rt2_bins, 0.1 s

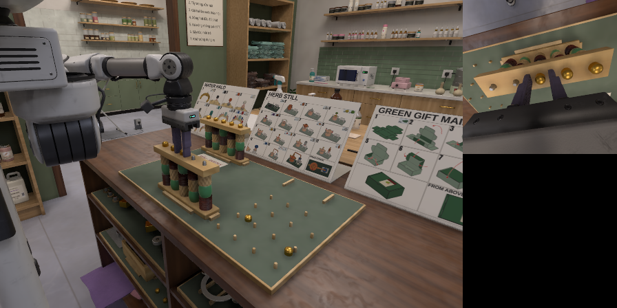R 515 39 172, 0 0 -100, -1 100 0, 32. Base. Camera 137 -560 431, 64 68 -36, 73 -69 1

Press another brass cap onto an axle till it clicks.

0 128 127 137 128 128 128 181 128 128 128
